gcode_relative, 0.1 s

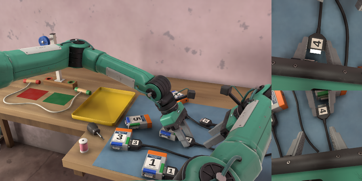R 726 -11 68, -37 47 -80, 78 63 0, 57. L 696 64 16, 37 -45 -82, -77 -64 0, 39. Camera 270 -464 544, 35 81 -46, 92 -40 0

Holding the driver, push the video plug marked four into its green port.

T2 G91 G1 X0.0 Y0.0 Z0.0 A0.0 B0.0 C0.0 S56.9
